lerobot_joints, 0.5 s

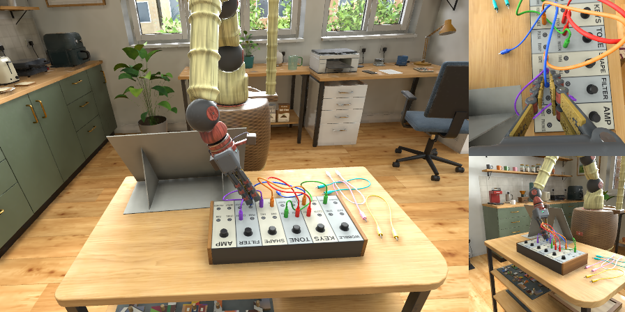R joints 8 27 31 92 41 40 48, 584 45 104, 0 43 -90, 100 -1 0, 11. Torso joints 246. Base. Camera 1210 -8 576, -88 1 -48, 3 100 -4
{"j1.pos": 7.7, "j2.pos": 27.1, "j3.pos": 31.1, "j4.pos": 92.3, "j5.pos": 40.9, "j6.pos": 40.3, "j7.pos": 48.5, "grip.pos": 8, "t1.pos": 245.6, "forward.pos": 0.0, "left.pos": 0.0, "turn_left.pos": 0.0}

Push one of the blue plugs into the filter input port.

{"j1.pos": 7.4, "j2.pos": 27.9, "j3.pos": 31.3, "j4.pos": 91.9, "j5.pos": 40.6, "j6.pos": 39.7, "j7.pos": 49.0, "grip.pos": 1, "t1.pos": 245.6, "forward.pos": 0.0, "left.pos": 0.1, "turn_left.pos": 0.0}
